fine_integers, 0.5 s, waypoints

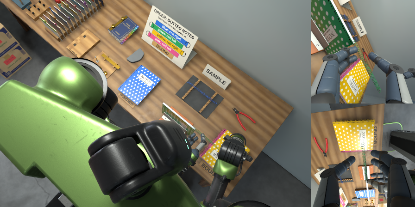R 376 -148 229, 0 1 -100, -100 2 0, 36, tips 0 -27 146, 12 26 147, -12 26 147. L 351 -21 186, 92 19 -36, 40 -53 75, 25, tips 0 21 145, 12 -21 147, -12 -21 146. Base. Camera 33 -53 1336, 26 23 -94, 65 -76 -1
37558,-14779,22869,-21892,22438,125,3624,0,-2733,14560,1151,2620,14680,-1152,2582,14687,35110,-2111,18611,19404,12327,14811,2525,0,2137,14498,1151,-2079,14683,-1152,-2117,14632,0,0,0

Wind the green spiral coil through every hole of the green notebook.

37578,-14773,22855,-22000,22522,263,3602,0,-2761,14588,1151,2650,14684,-1152,2657,14697,35643,-1210,19675,23239,4637,22612,2503,0,2081,14450,1152,-2073,14688,-1152,-2044,14622,-28,13,-1
